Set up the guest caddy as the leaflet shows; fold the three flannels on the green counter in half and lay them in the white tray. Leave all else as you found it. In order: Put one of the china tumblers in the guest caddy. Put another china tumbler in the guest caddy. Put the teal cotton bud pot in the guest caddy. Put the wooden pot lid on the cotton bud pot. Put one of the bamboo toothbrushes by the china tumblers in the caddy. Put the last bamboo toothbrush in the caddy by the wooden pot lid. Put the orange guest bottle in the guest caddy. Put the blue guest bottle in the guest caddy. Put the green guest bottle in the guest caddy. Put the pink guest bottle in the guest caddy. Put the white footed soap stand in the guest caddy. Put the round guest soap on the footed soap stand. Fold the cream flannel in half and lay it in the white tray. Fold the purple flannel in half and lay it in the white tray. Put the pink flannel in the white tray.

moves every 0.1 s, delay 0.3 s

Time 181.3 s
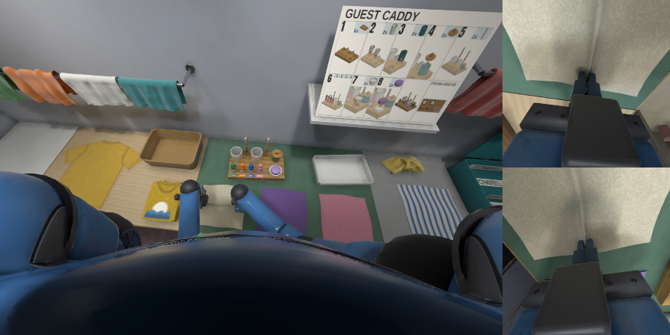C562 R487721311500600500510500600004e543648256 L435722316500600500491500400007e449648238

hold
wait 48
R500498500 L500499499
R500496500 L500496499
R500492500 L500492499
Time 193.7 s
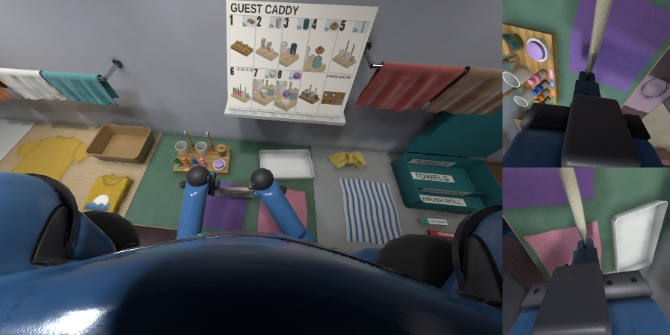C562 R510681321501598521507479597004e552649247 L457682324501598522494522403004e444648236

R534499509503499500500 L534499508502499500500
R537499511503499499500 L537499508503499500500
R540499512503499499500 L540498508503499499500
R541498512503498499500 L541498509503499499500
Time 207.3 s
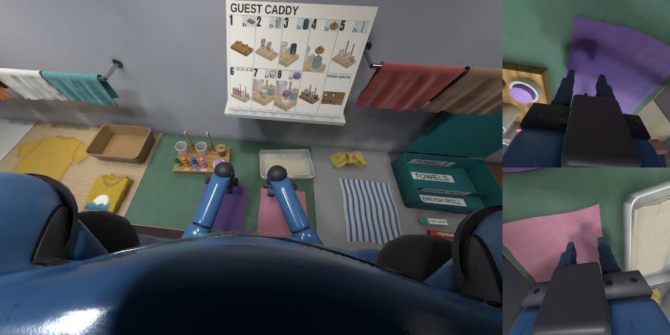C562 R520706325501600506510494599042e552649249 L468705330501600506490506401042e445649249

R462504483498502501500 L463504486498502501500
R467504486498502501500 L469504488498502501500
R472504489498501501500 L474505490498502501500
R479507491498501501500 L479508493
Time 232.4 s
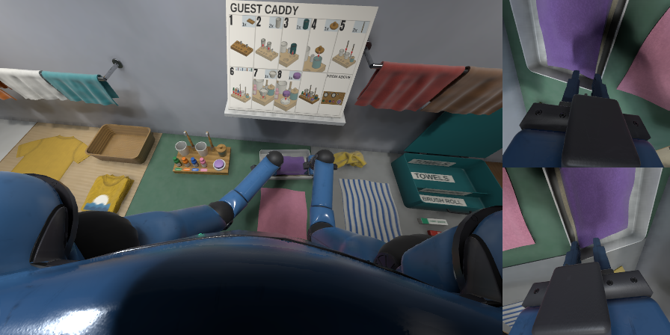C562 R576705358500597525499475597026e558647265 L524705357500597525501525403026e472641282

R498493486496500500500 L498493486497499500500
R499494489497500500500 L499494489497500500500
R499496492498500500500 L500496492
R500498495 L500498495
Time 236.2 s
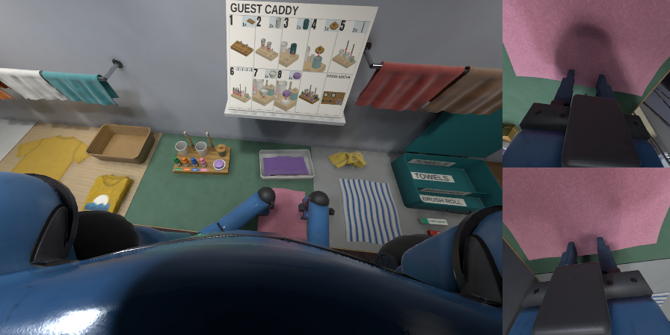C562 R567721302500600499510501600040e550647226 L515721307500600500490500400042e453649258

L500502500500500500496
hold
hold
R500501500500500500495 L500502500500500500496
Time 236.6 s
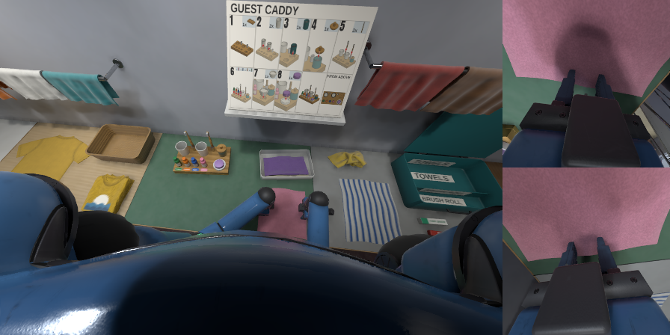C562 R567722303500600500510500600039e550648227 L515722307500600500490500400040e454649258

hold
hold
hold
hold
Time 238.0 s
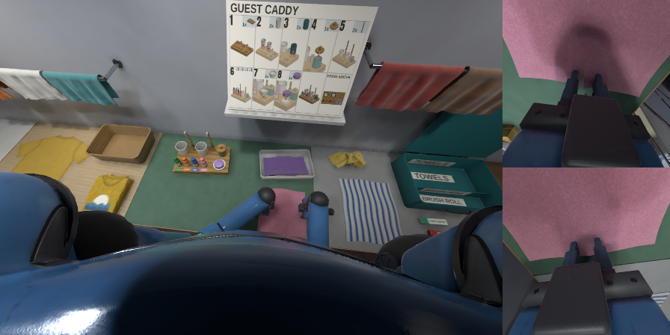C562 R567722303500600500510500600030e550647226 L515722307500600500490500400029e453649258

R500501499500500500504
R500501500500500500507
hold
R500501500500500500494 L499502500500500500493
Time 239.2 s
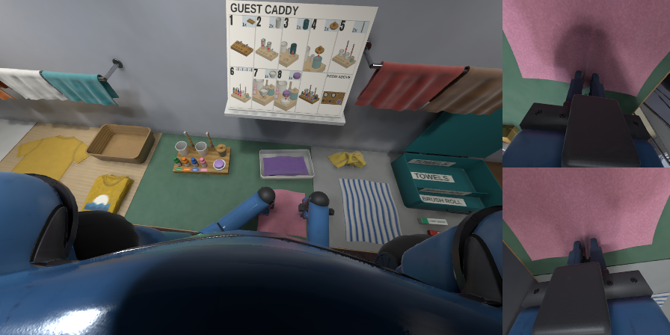C562 R567722303500600500510500600018e550647226 L515722307500600500490500400018e454649258

R500501500500500500500
R500501500500500500504
hold
hold
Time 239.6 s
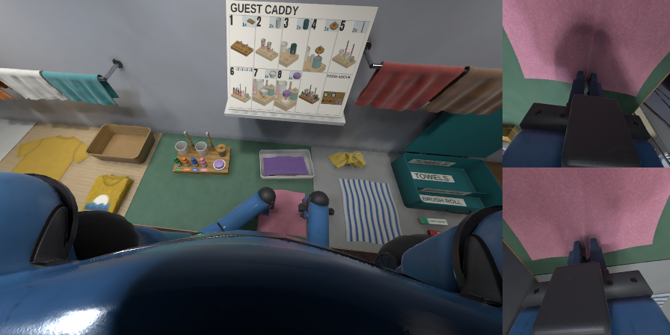C562 R567722303500600499510501600018e550648227 L515722307500600500490500400012e453649258

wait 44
R500501500500500500492 L499502500500500500496
hold
hold
R500501499500500500504
hold
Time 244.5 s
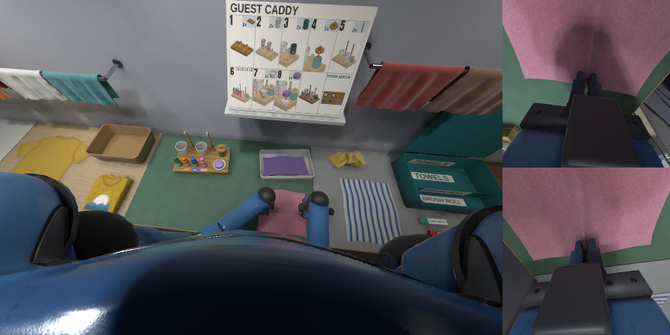C562 R567722303500600500510500600012e550648226 L515722307500600500490500400012e453649258

hold
R500501500500500500495
hold
hold
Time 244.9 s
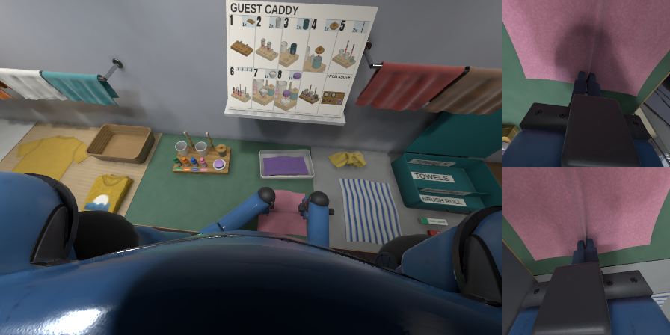C562 R567722302500600500510500600005e550647226 L515722307500600500490500400007e453649258

hold
hold
hold
hold
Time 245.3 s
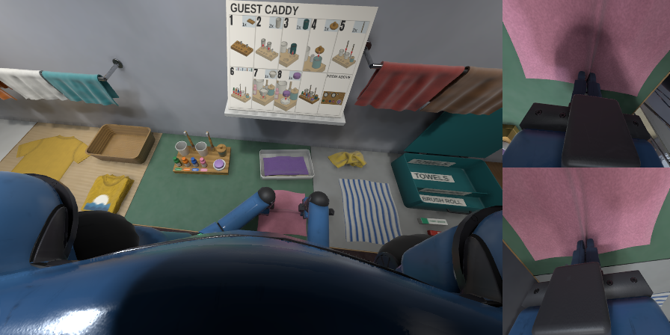C562 R567722303500600500510500600005e549647226 L515722307500600500490500400007e453649258

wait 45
R500499500 L499500499
R500496500 L499498499
R500492500 L500493500
R500489500 L500488500500500500495
R500484500 L500484500
R500480500 L500481501
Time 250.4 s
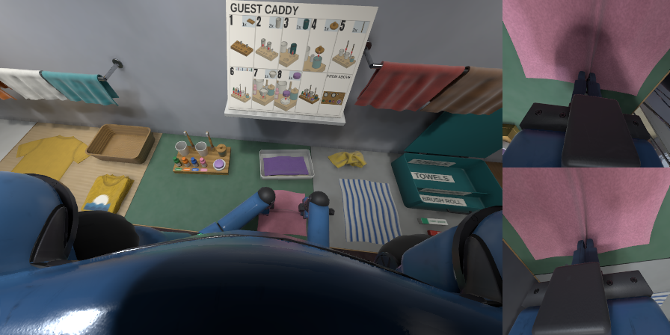C562 R567720302500600500510500600004e549647225 L515721307500600500490500400007e453649258

R500477501 L500477501
R501474502 L500474501
R501472502 L500472502
R500471502 L500471502
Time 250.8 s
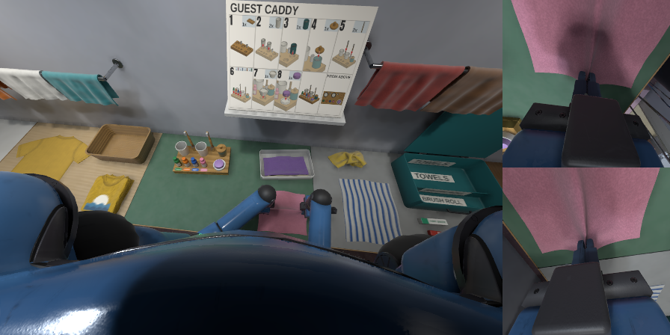C562 R567713303500600500510500600004e549647225 L515713308500600500490500400004e452649257

R500472503 L501472503
R501474506501499500500 L501474505501499501500
R503477511502499500500 L502476509503499501500
R504479516504499500500 L503478513504499500500
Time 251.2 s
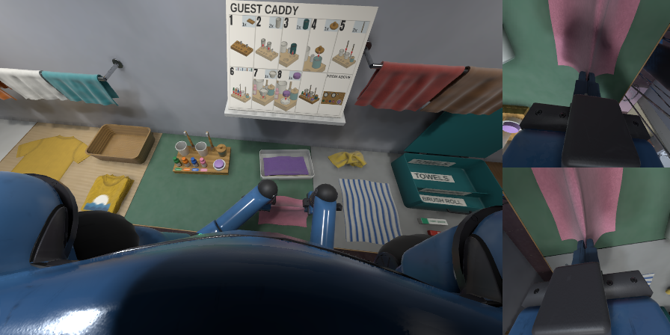C562 R567700303500600500510500600004e549647226 L515700308500600500490500400004e453649258

R504482521506498500500 L504481517505498500500
R505484526507497499500 L505484522507497500500
R507486532508497499500 L506486526509497500500
R508487536510497500500 L507487530511497500500
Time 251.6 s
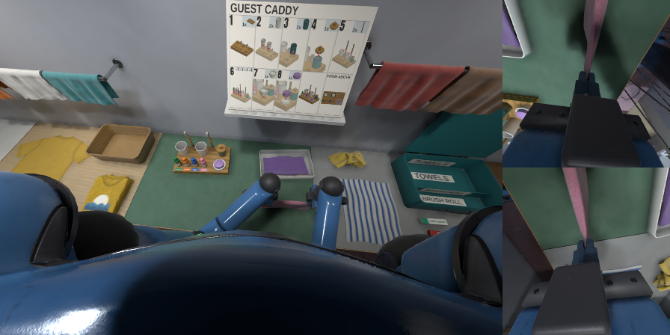C562 R568691308500600504509496600004e550648230 L516691312500600504491504400004e455649260

R508488539511497500500 L507488533511497500500
R507489540512497499500 L507489535511497499500
R506491539511497499500 L506491535511497499500
R505493538510498500500 L505493534511498500500
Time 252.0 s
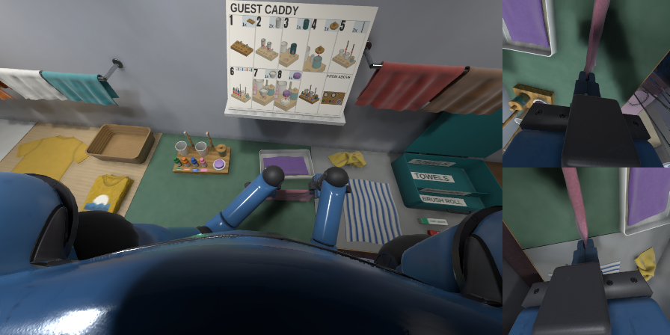C562 R572684324500598518504482598004e553649240 L519684325499598519496519402004e461647265

R505494538510499500500 L505495535510499500500
R504496538510499500500 L504497536510499500500
R503498536510500500500 L503498535509500500500
R503500534509500500500 L503499534508500500500
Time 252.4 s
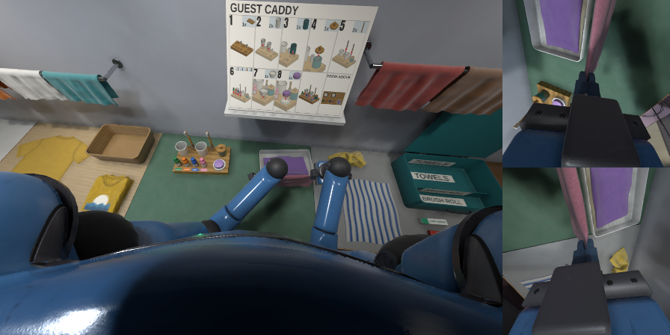C562 R574680341499594533500467594004e555649250 L522680341499594534500534406004e465646270

R502501531507500499500 L502500531507500500500
R501501527506500499500 L501501527506500500500
R501502524505500500500 L500502524505500500500
R501502522504500500500 L500502523505500500500
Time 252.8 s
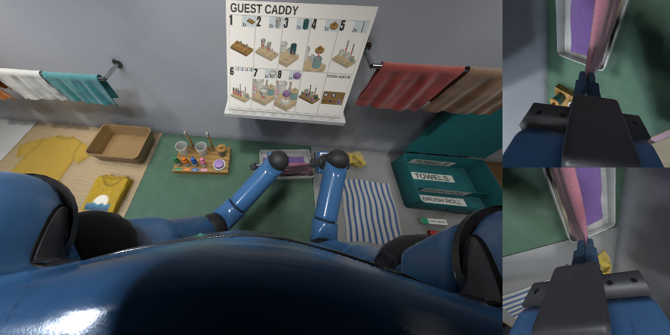C562 R576680357499589545499455589004e557648257 L523680356499589545501545411004e469644275

R500502522503500500500 L500503522504500500500
R500503522503500500500 L500504521503500500500
R500504522503500500500 L500504521502500500500
R500504521503500500500 L500504521502500500500
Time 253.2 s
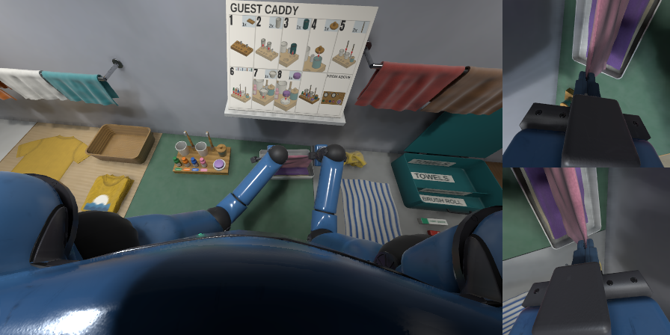C562 R576681367499587550499450587004e558648262 L523681366499586551501551414004e470642278

R500504521 L500504522503500499500
R500504521502500500500 L500503522
R500503520503500500500 L499503520502501500500
R500503519 L499503519502500500500
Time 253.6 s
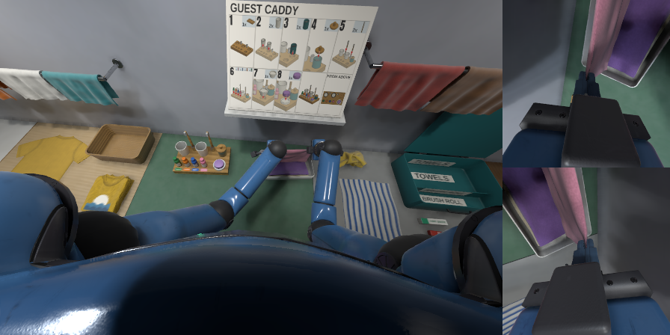C562 R576683377499585553499447585004e559646268 L523683376498585553501553415004e473640284

R500503516502500500500 L500503516502500500500
R500502513 L500502512502500500500
R499500509 L499501508
R499500505501500500500 L499500506501500500500
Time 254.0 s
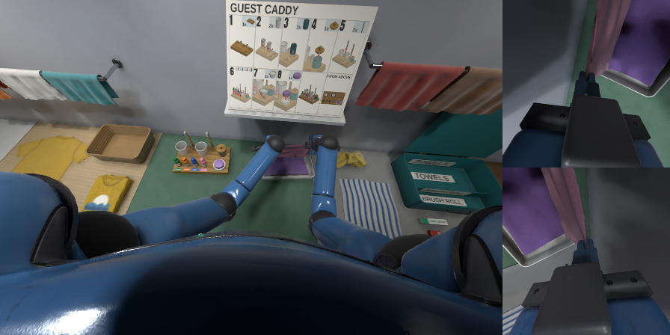C562 R576684386499583556499444583004e560644276 L523685385499583556501556417004e475637289

R500500502
hold
hold
hold
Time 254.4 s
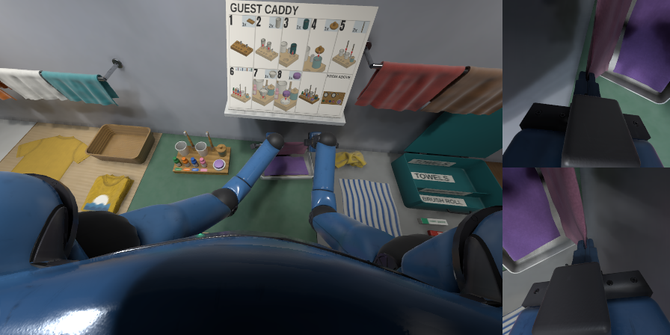C562 R576685390499582557499443582004e561642279 L523685390499582557501557418004e476635292

hold
hold
hold
hold
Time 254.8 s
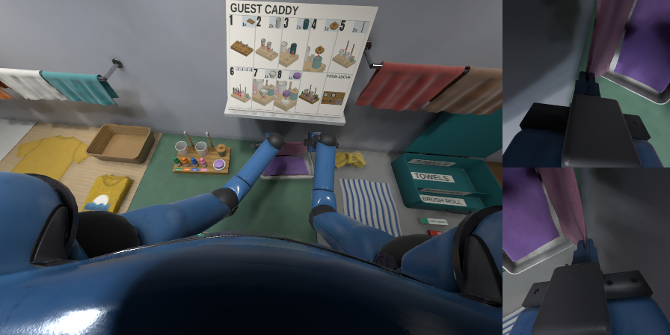C562 R576685391499582557499443582004e561642279 L523685390499582557501557418004e476635292

hold
hold
hold
hold
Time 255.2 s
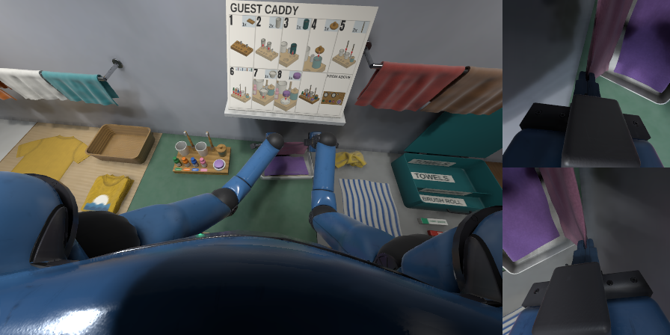C562 R576685391499582557499443582004e561642279 L523685390499582557501557418004e476635292

hold
hold
hold
R500501499 L500501499
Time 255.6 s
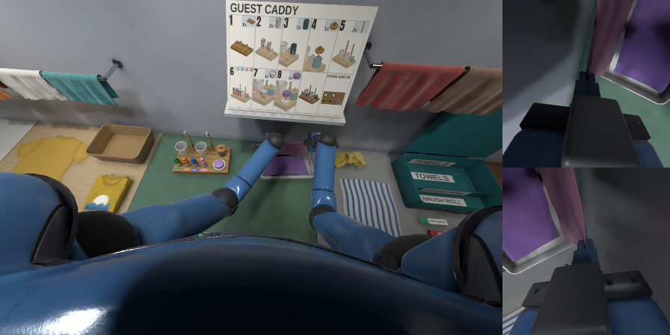C562 R576685391499582557499443582004e561642279 L523685390499582557501557418004e476635292

R500503498 L500503498
R500505495499500500500 L500505496499500500500
R500505493498500500500 L500505493498500500500
R500504490497500500500 L500504490497500500500
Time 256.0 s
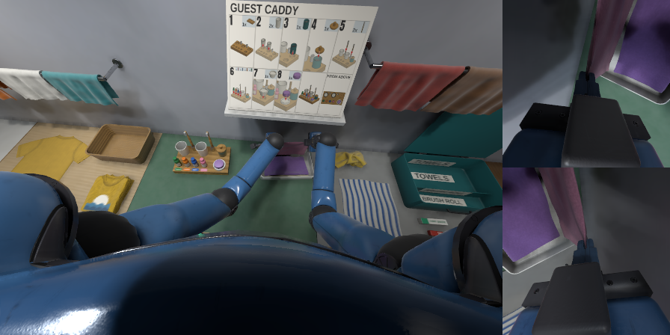C562 R576686391499582557499443582004e561642279 L523686390499582557501557418004e476635292

R500503488497500500500 L500503488497500500500
R500504486496500500500 L500503486497500500500
R500505486496500500500 L500505485496500500500
R500507486497500500500 L500508486496500500500
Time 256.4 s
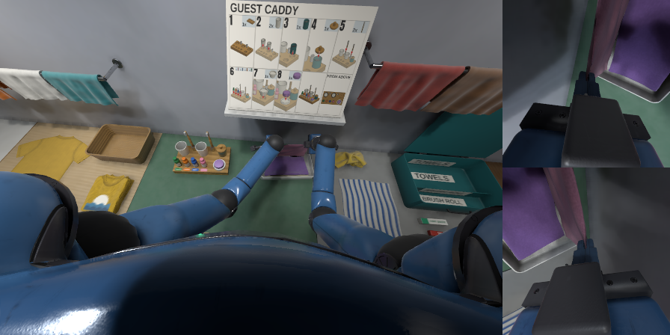C562 R576688388499584554499446584004e561643277 L523688387499584554501554416004e475635291

R501510486497500499500 L500510487497500500500
R501511486496500499500 L500511487497500500500
R500511487496500500500 L500511487496500500500
R500512487496500500500 L500512487496500500500
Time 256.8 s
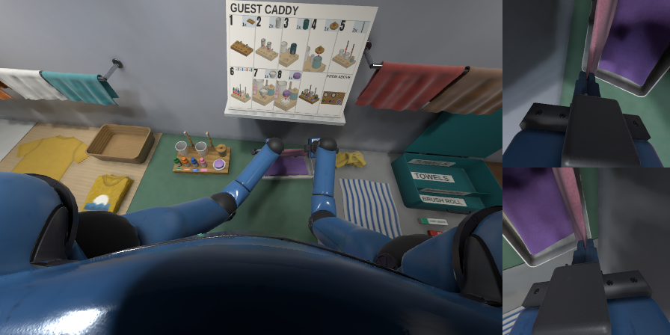C562 R576691381499587549499451587004e560644273 L523691380499587549501549413004e474637288

R500513486496500500500 L500513486496500500500
R500513486497500500500 L500513486496500500500
R500512487497500500500 L500512487496500500500
R500512487496500500500 L500512487496500500500
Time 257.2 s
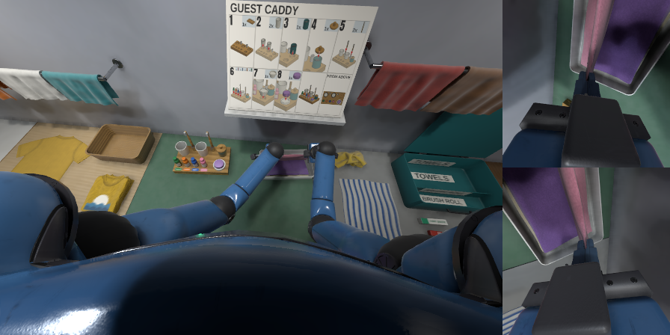C562 R576696376499589545499455589004e560645271 L523696375499589545501545411004e474638286

R500512487496500500500 L500512487496500500500
R500511488496500500500 L500511488496500500500
R500510488496500500500 L500510488497500500500
R500510488496500500500 L500510489497500500500
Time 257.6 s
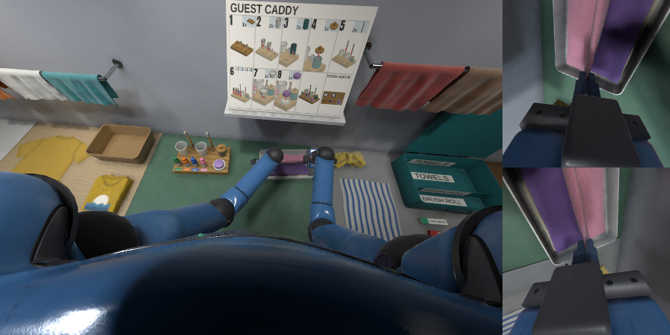C562 R576702369499592539499461592004e559646268 L523702368499592539501539408004e473640284

R500510489496500500500 L500509489496500500500
R500508490497500500500 L500508489496500500500
R500507491497500500500 L499508491497500500500
R500505493 L499506494498500500500
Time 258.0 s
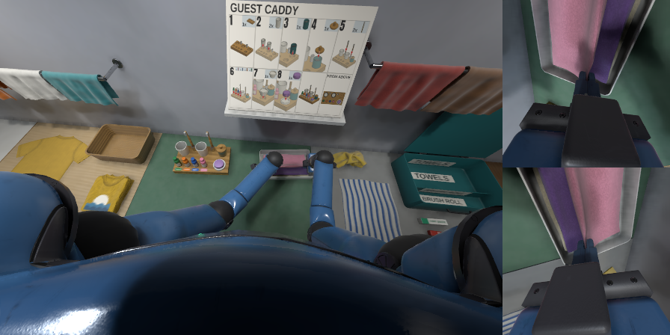C562 R576706364499594535499465594004e559647266 L523706364499593536501536407004e472640283

R500503496498500500500 L500503496
R500501498 L500501497499500500500
hold
hold
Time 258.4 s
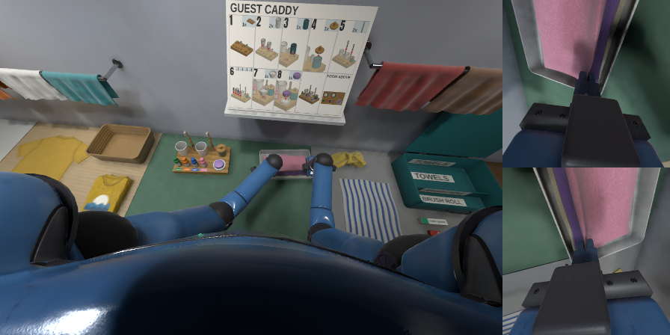C562 R576709361499595531499469595004e558647265 L523710360499595532501532405004e472641282

hold
R500500500500500499513 L500500500500500500513
hold
R500500499500500500500
hold
